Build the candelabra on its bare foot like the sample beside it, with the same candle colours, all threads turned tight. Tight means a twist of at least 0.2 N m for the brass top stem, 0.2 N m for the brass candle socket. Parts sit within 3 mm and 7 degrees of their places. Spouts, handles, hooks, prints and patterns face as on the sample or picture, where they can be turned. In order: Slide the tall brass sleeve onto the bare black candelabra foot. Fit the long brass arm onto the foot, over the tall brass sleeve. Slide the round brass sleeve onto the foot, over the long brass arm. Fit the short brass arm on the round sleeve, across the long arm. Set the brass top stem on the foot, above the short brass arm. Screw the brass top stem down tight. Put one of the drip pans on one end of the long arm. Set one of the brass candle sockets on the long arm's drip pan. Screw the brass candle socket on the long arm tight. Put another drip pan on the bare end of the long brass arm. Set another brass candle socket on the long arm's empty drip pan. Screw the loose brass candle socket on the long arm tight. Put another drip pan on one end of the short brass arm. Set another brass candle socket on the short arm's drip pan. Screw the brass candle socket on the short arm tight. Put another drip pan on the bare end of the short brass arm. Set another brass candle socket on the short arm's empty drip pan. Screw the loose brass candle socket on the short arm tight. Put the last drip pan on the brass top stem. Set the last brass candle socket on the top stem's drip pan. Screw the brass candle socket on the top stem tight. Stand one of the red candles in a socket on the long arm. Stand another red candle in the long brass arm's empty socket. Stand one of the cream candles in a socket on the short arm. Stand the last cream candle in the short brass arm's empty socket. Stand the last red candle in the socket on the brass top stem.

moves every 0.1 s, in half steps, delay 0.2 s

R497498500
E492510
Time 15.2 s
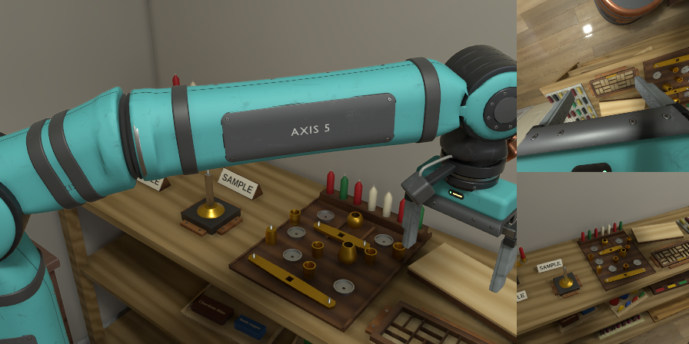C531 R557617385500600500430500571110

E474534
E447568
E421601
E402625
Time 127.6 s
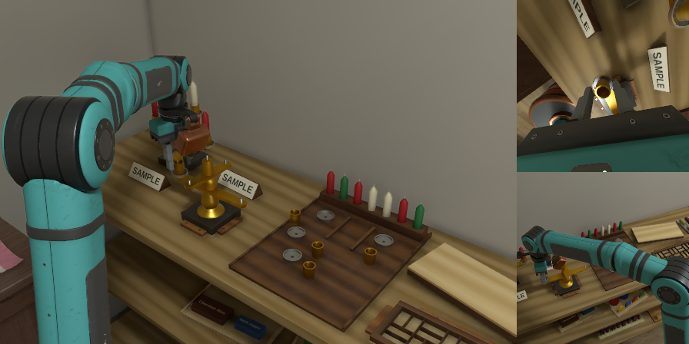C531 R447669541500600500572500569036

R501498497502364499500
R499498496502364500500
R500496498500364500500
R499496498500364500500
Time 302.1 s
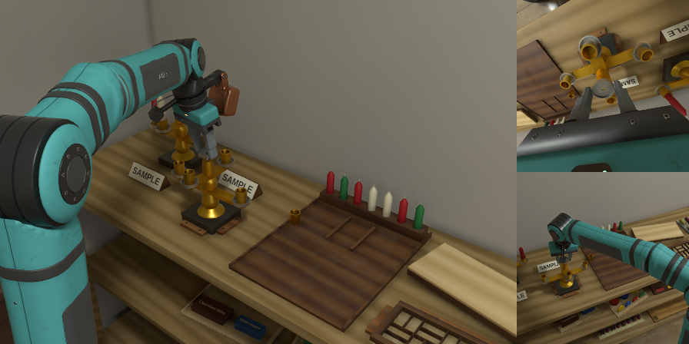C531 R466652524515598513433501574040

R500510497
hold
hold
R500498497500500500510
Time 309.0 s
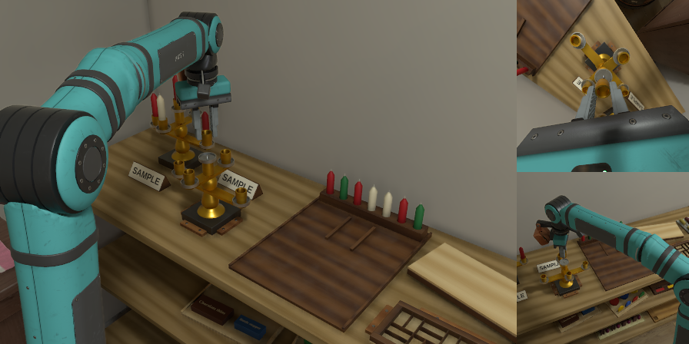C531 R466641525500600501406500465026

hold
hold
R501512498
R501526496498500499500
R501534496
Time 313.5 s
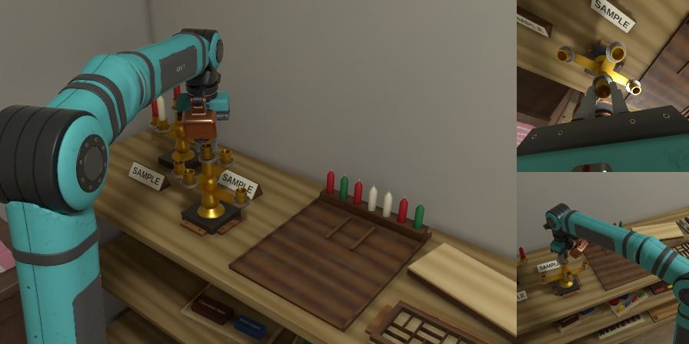C531 R466650525500600500600500499026

R500498498500378500500
R500496498500366500500
R499496497500364500500
R500496497500364500500
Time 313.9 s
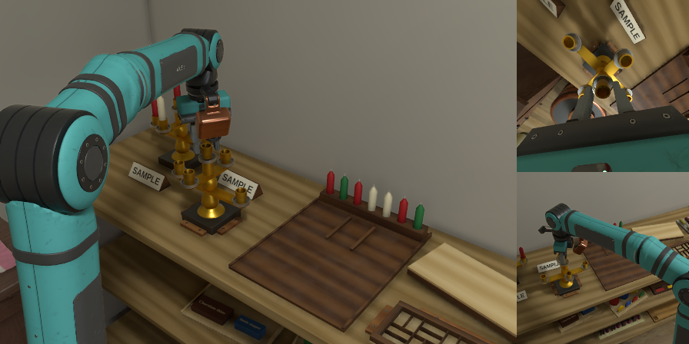C531 R466650525500600500591500541036

R500498497500364500500
R501498497502364499500
R499498498502364499500
R500496496502364500500
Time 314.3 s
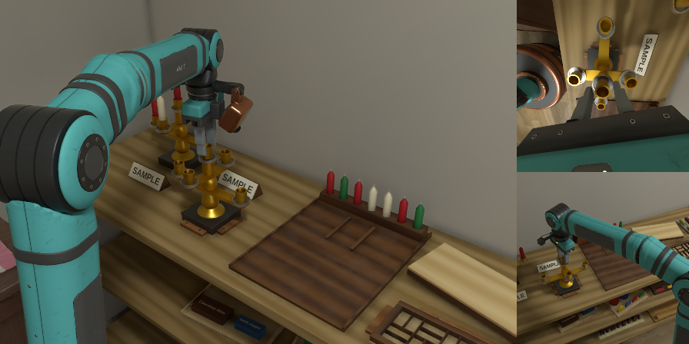C531 R466650525500600499531501595036

R500496496500364500500
R501498496500364500500
R499498497500366500500
R500498497500366500500
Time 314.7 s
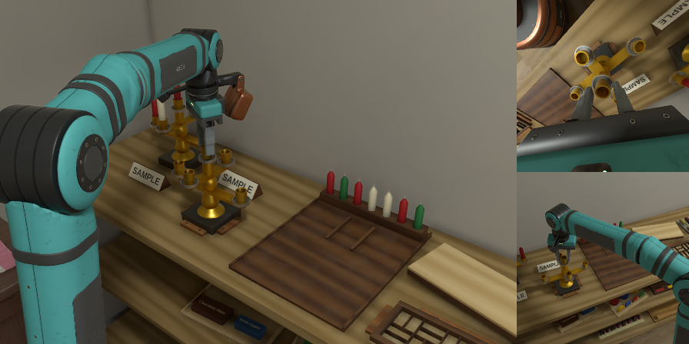C531 R466650525500600500450500586036

R499496498500364500500
R501496497500364500500
R500496498500364500500
R500498496500364500500
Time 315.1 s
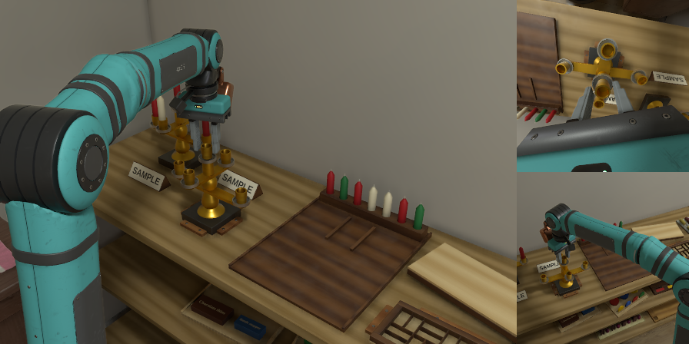C531 R466650525500600500402500521036

R500498498500364500500
R499498497499364502500
R500496497499364502500
R500496497500364500500
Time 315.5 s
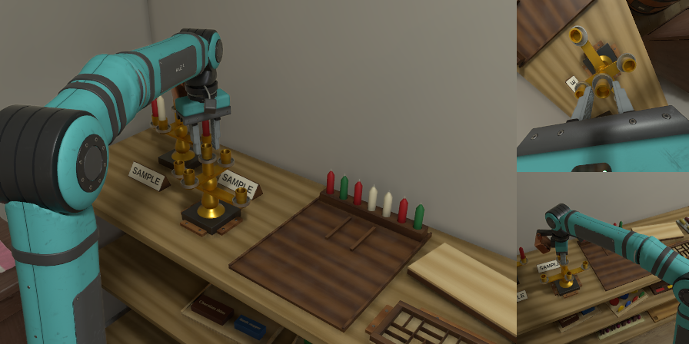C531 R466650525501600500419501442036

R501496497500366500500
R501498497500366500500
R500498498500364500500
R500498498500364500500
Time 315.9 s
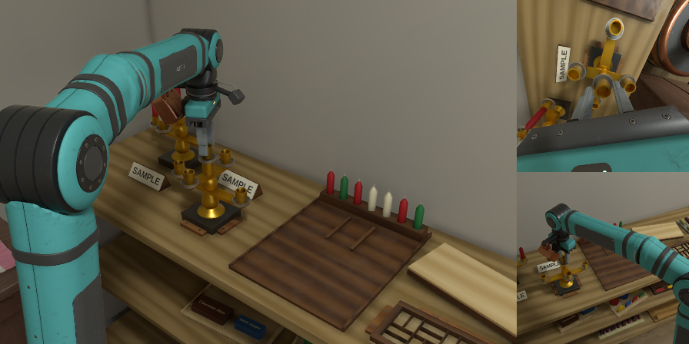C531 R466650525500600500488500401036

R499496498500364500500
R499498497500372500500
R500498497500410500500
hold
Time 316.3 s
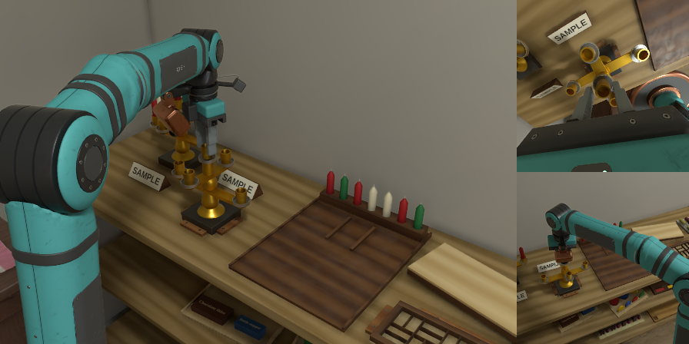C531 R466650525500600500573500432036

hold
hold
R501496497500500500500
hold
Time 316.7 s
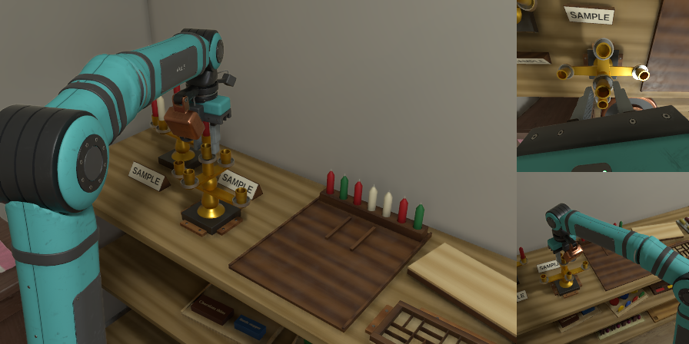C531 R466650525500600500590500456036

hold
R499498498500546500465
R498498496500592500500
R498498497500628500500
R500498497500636500500
R500498497500636500500
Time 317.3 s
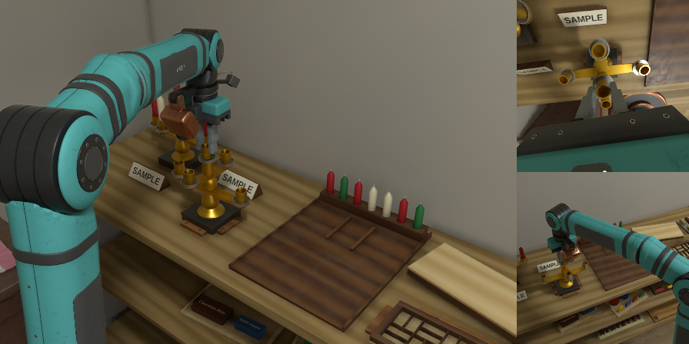C531 R466650525500600500577500436026

R499498497500636500500
R499498498500636500500
R498498498500636500500
R500498498500636500500
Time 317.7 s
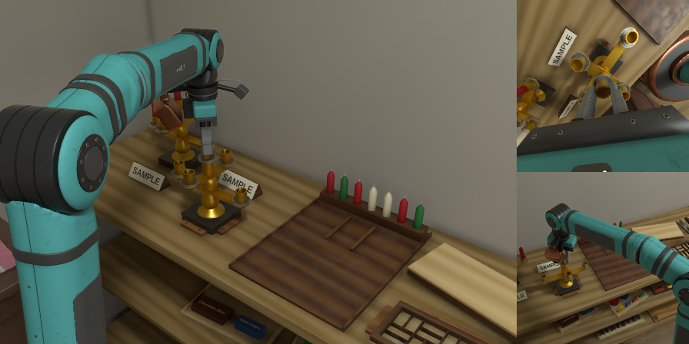C531 R467650525500600500505500400026

R499498498500636500500
R499498498500636500500
R499498499500636500500
R498498499500636500500
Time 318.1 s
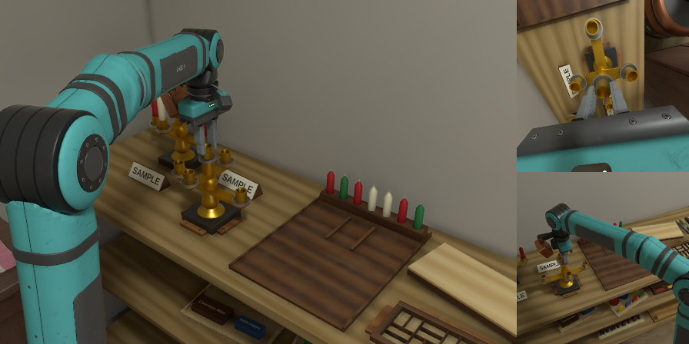C531 R466650525500600500429500429026

R499498497502636501500
R500498498502636500500
R500498498502636500500
R499498498500636500500
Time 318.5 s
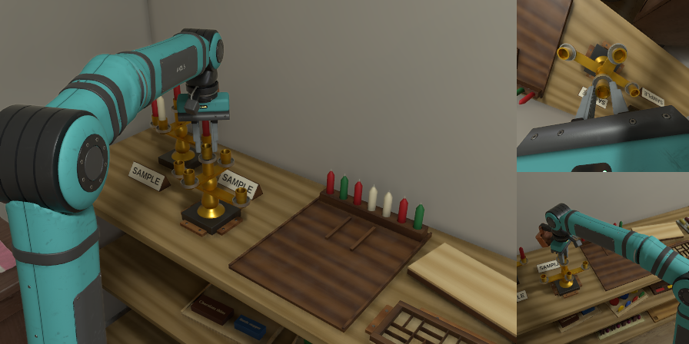C531 R466650525500600500400500505026

R499498498500636500500
R500498500500636500500
R501498498500636500500
R501498498500636500500
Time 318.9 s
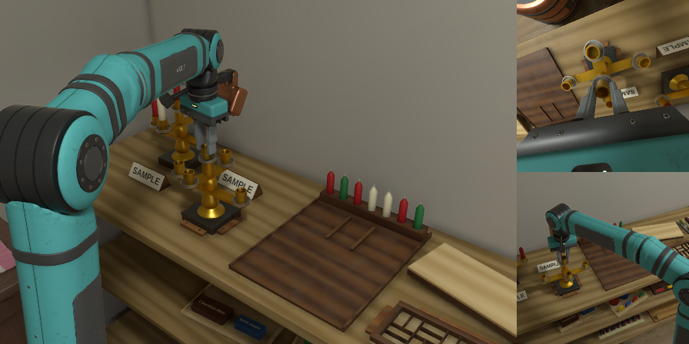C531 R466650525500600500436500577026

R501498498500636500500
R500498498500636500500
R500498498500636500500
R501498497500636500500
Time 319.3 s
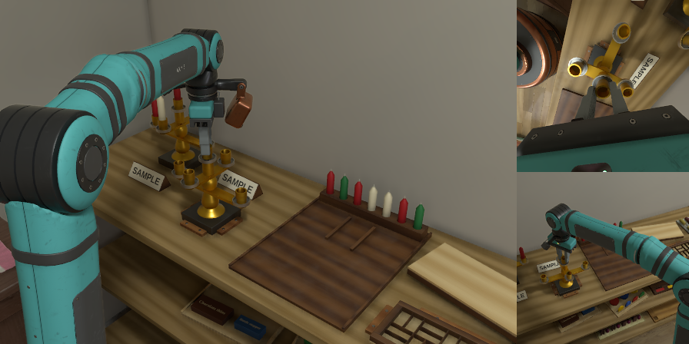C531 R466650525500600500515500599026

R501498497500636500500
R500498497500636500500
R499498497500628500500
R500498496500590500500
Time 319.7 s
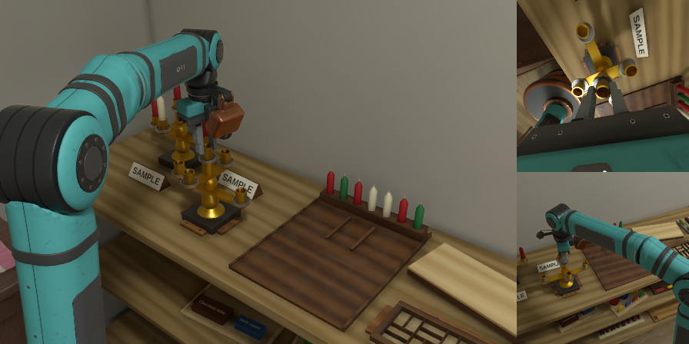C531 R466650525500600500583500556026

hold
R500498496
R500498496500502500500
hold
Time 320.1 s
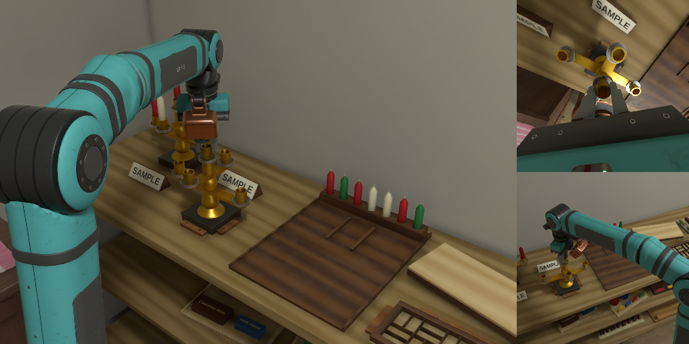C531 R466650525500600500600500499026

hold
R500498496500452500510
R500498496500406500500
R500496498500372500500
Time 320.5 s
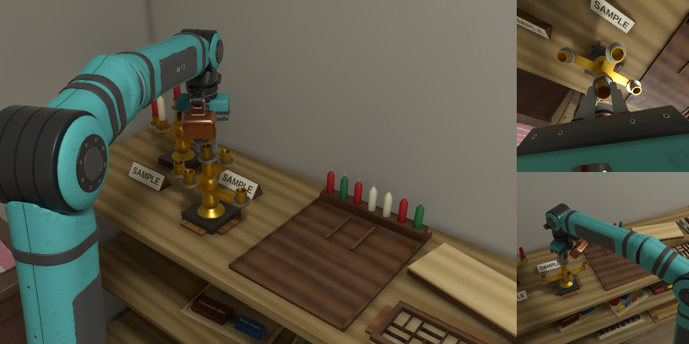C531 R466650525500600500600500498026

R500496498500366500500
R499496497500364500500
R500498497500364500500
R500498497500364500500
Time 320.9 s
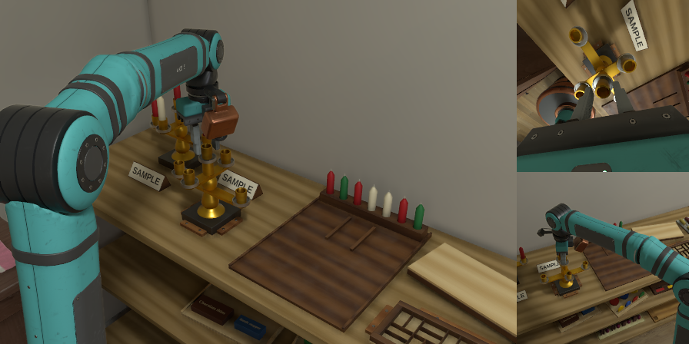C531 R466650525500600500575500567036

R501498497502364499500
R499496498502364499500
R500496496502364500500
R500496498500364500500
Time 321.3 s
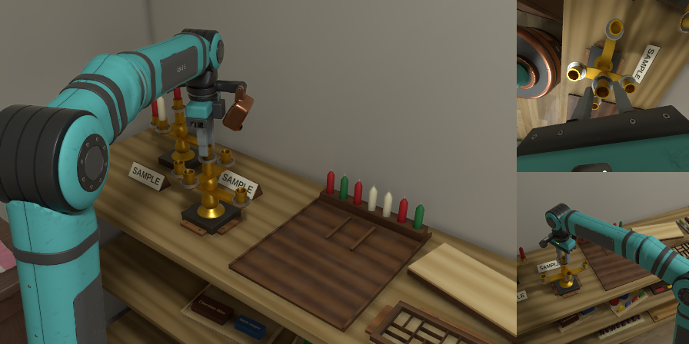C531 R466650525500600500511500599036

R501498498500364500500
R499498497500364500500
R500498497500364500500
R499496496500364500500
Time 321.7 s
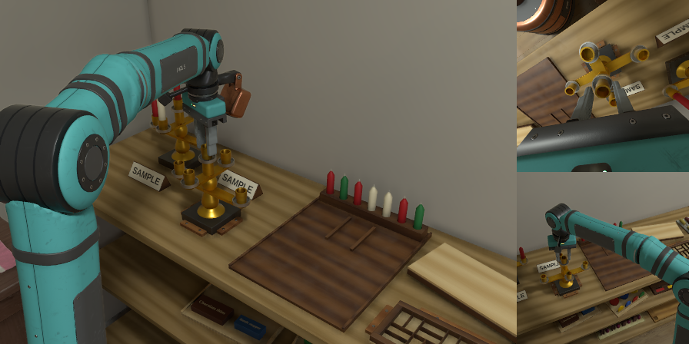C531 R466650525500600500426500567036

R501496497500364500500
R500496498502364500500
R500498498502364500500
R501498496500364500500
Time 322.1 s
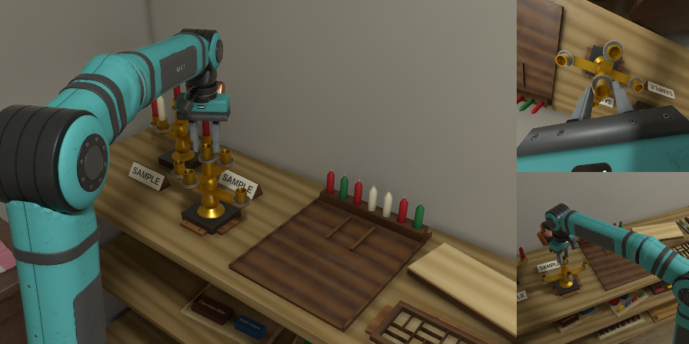C531 R466650525500600499400500490036

R502498496499364502500
R500496497499364502500
R499496499500364500500
R499496498500364500500
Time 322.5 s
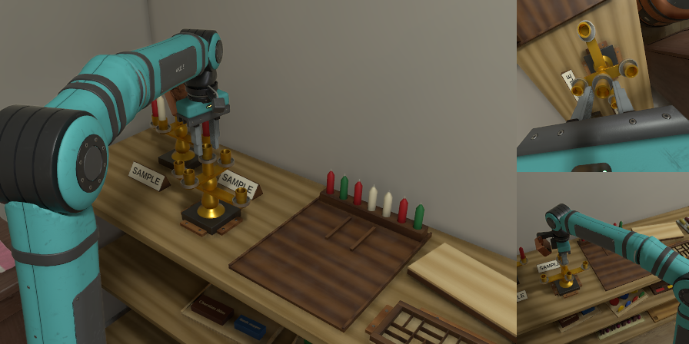C531 R466650525500600500432500426036

R499498498500364500500
R502498498500364500500
R500498496500364500500
R501496496500364500500
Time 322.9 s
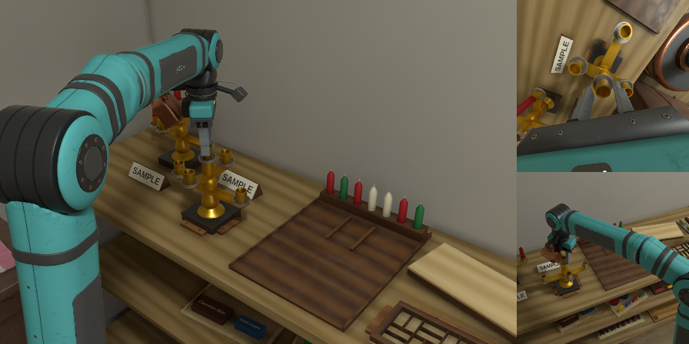C531 R466650525500600500509500400036

R499498497500372500500
R500498497500410500500
R499498498
hold
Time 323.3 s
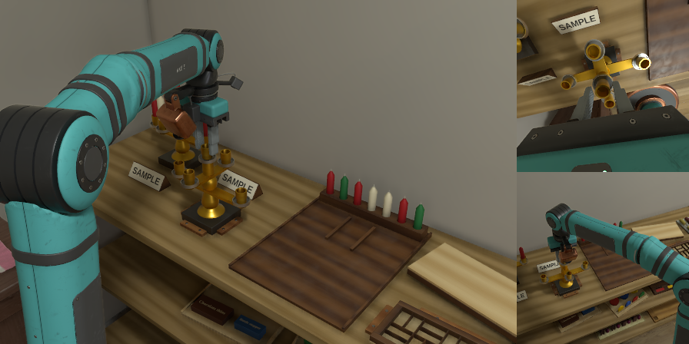C531 R466650525500600500579500439036

R499496498500498500500
hold
hold
R501498497500548500465
R501498497500594500500
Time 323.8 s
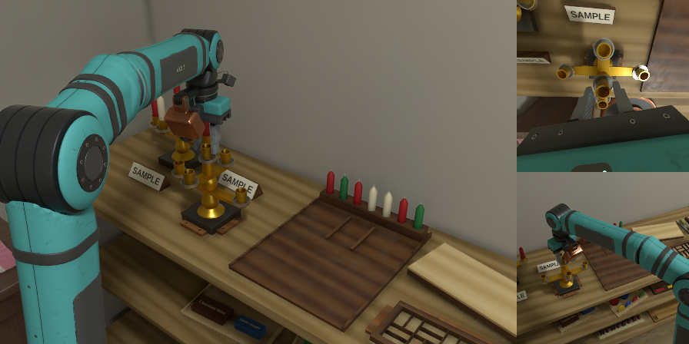C531 R466650525500600500590500457036

R501498497500628500500
R500498497500634500500
R500498497500636500500
R499498497500636500500
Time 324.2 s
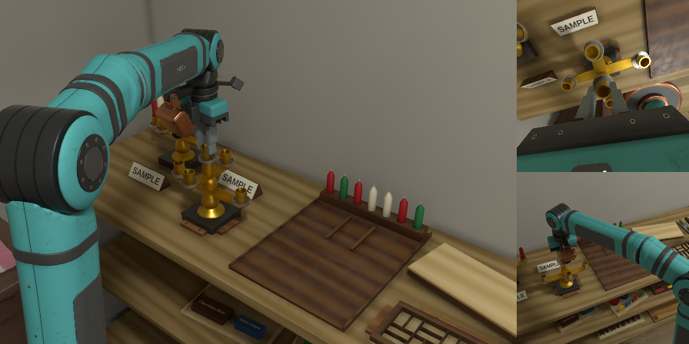C531 R466650525500600500563500422026

R499498498500636500500
R500498498500636500500
R500498498500636500500
R499498498500636500500
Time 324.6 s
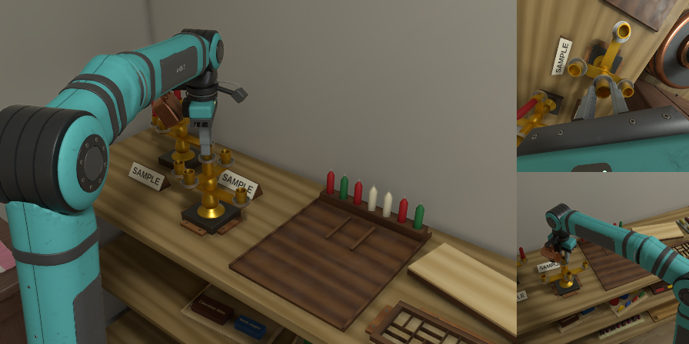C531 R466650525500600500475500403025

R499498498500636500500
R500498497500636500500
R499498497500636500500
R501498498500636500500
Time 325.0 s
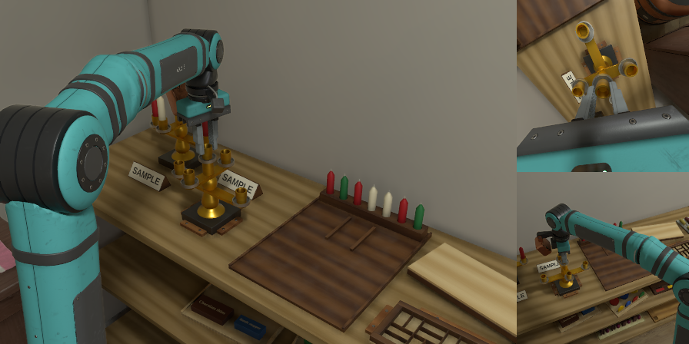C531 R466650525500600500416500445025

R500498498500636500500
R500498498500636500500
R500498498500636500500
R499498498500638500500
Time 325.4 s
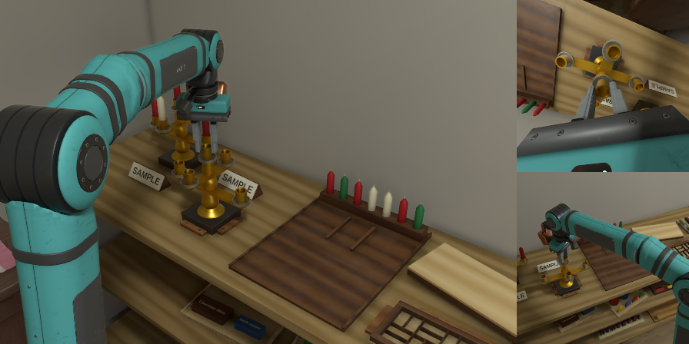C531 R466650525500600500403500525025

R500498497500636500500
R500498497500636500500
R501498498500636500500
R501498498500636500500
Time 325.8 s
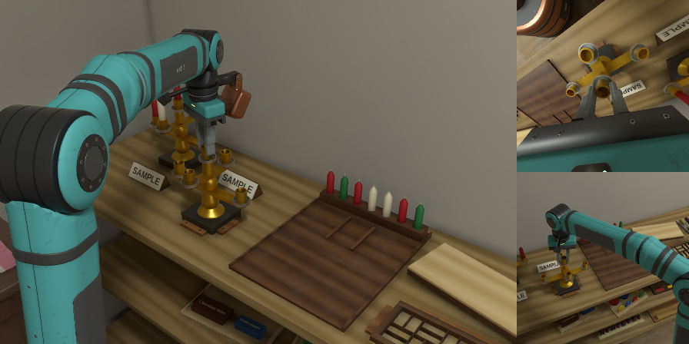C531 R466650525500600500454500589025

R500498498500636500500
R500498498500636500500
R501498497500636500500
R501498497500636500500
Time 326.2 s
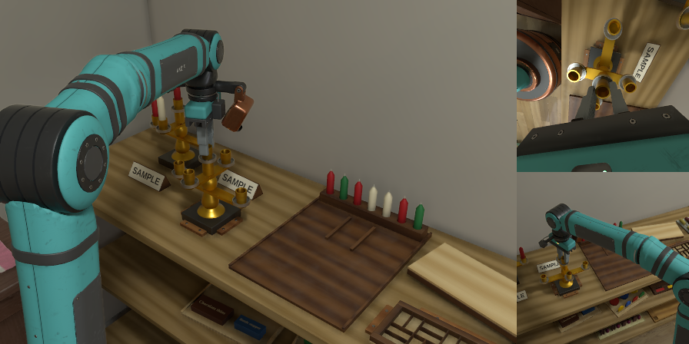C531 R466650525500600500535500594025

R500498497500636500500
R499498497500630500500
R501498498500590500500
R500498498500546500500
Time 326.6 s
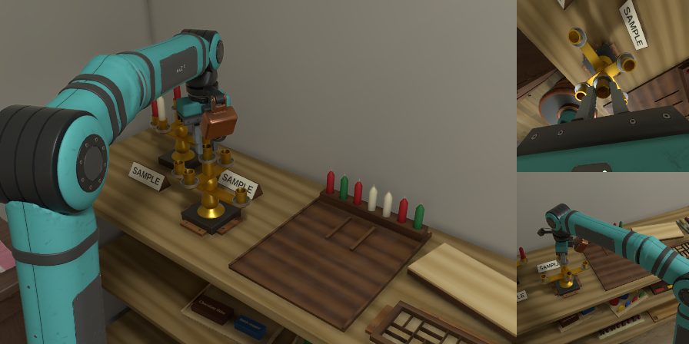C531 R466650525500600500593500537025

hold
hold
hold
R500498498500454500510
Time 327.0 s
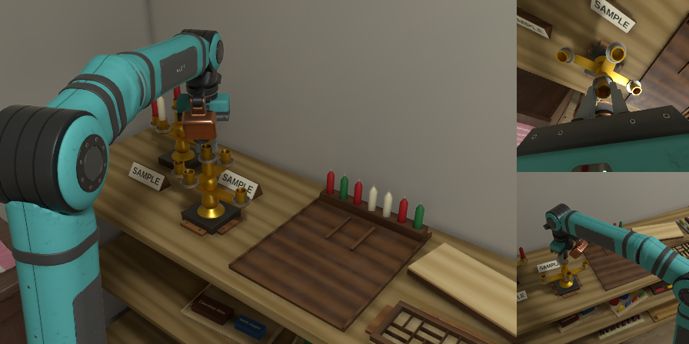C531 R466650525500600500600500498025

R500498498500406500500
R500498496500372500500
R501496496500364500500
R500496496500364500500
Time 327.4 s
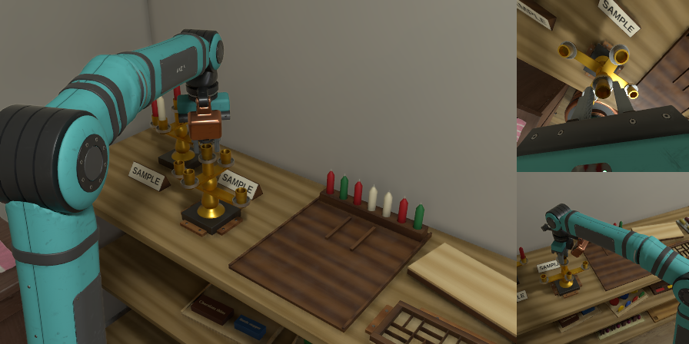C531 R466650525500600500595500531035

R500496497501364498500
R499498499501364499500
R499496498502364499500
R499498498500364500500
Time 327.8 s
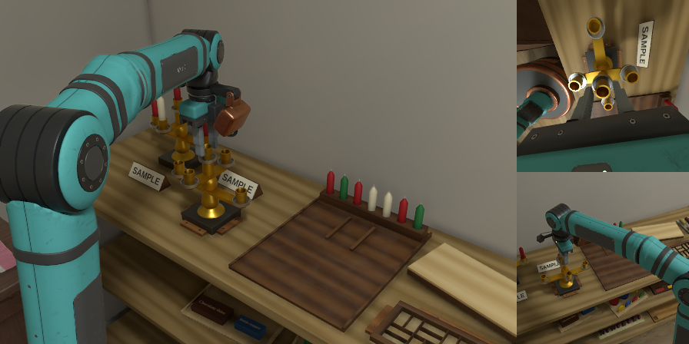C531 R466650525500600500550500586035

R500498496500364500500
R500498496500364500500
R501496496500364500500
R501496498500364500500
